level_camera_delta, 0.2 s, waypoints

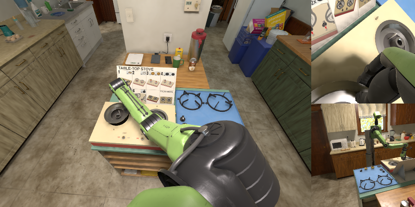R -180 657 490, -43 90 -8, 89 44 10, 0, tips 15 39 123, 24 51 124, 6 52 124, -10 43 56. Base. Head -45 50. Camera 1632, 0 77 64, 100 0 0

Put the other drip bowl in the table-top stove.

R499500500500500500500t503519492i498493497m499492495r500500500 B500500500
